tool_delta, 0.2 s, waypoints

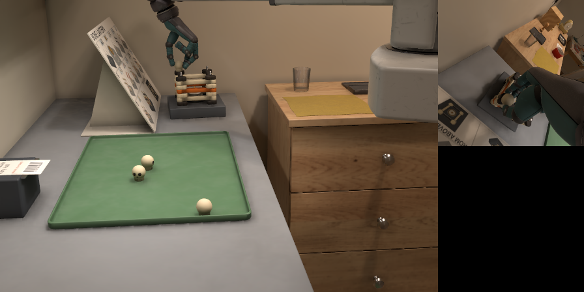R -123 291 1670, -23 97 -4, 96 23 18, 23, tips 13 28 122, 23 66 123, 6 66 123, -8 29 64, -17 31 56. Base. Camera 431, -1 31 95, 100 2 0

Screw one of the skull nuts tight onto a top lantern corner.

R501500501500490457504t500497500i500503500m500503500r500500499l500500500 B500500500
